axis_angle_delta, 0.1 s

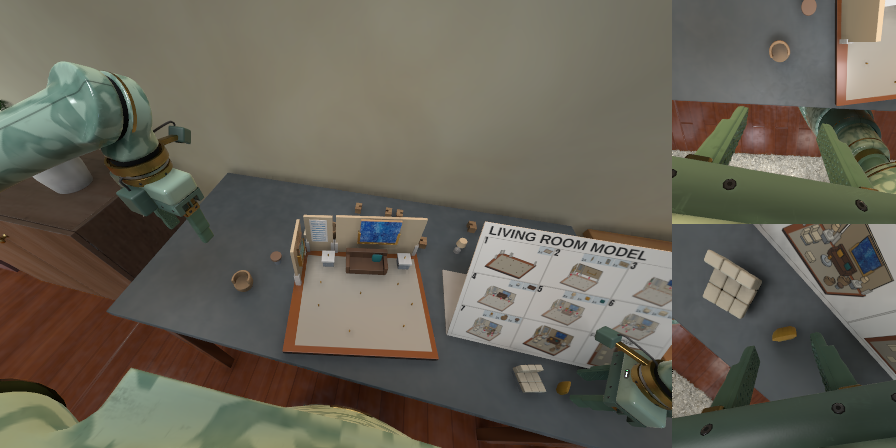R 291 -466 58, 8 13 -99, 83 -55 -1, 53. L 339 330 322, 0 0 -100, -21 -98 0, 71. Base. Head 12 49. Camera 118 16 649, 65 13 -75, 20 -98 0

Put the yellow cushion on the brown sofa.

right position: 0.0 0.0 -0.4; rotation: 0.01 0.02 -1.00 0.3
left position: 0.0 0.0 0.0
base: 0.0 0.0 0.0
